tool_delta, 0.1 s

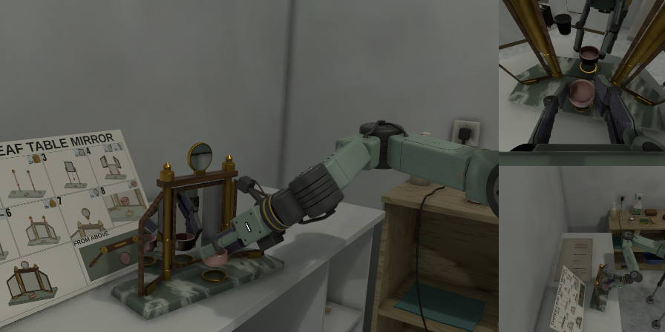R -42 346 888, -65 60 46, 58 0 81, 46. Base. Camera 428, 1 21 98, 100 -5 0

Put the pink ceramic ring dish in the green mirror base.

R494500504500500500490 B500500500
